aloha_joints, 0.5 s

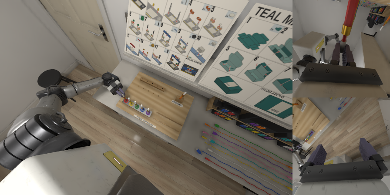R joints 114 73 -72 130 -55 115 -90, 300 -330 596, 0 0 -100, -39 -92 0, 94. L joints -3 57 -25 87 146 -86 65, 320 334 173, -13 -99 0, 99 -13 0, 12. Torso joints 550. Base. Head 37 69. Camera 205 34 813, 29 22 -93, 60 -80 0
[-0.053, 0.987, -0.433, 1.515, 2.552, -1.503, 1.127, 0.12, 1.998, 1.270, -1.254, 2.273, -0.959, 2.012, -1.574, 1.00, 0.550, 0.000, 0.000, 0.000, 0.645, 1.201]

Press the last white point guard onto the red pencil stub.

[-0.055, 0.988, -0.432, 1.518, 2.553, -1.501, 1.128, 0.28, 1.997, 1.270, -1.254, 2.274, -0.960, 2.011, -1.574, 1.00, 0.550, 0.000, 0.000, 0.000, 0.644, 1.200]
